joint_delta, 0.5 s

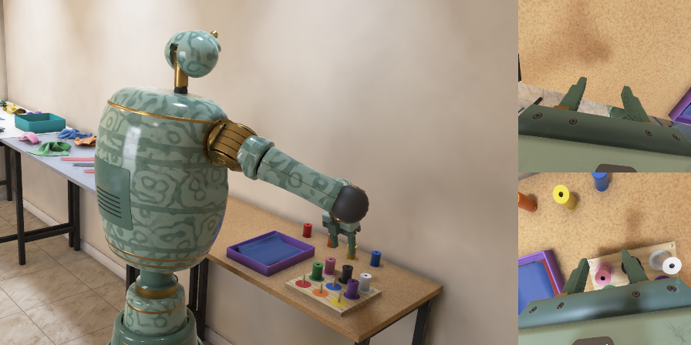R joints 58 64 -72 112 76 -80 74, 471 -321 82, 32 0 -95, 0 -100 0, 55. L joints 50 67 -49 120 114 -117 -90, 395 332 156, 1 -1 -100, 10 -100 1, 60. Torso joints 349. Base. Camera -836 -1204 754, 69 67 -28, 71 -70 8

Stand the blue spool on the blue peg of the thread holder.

R548389523285542505368500 L500500500499500500500500
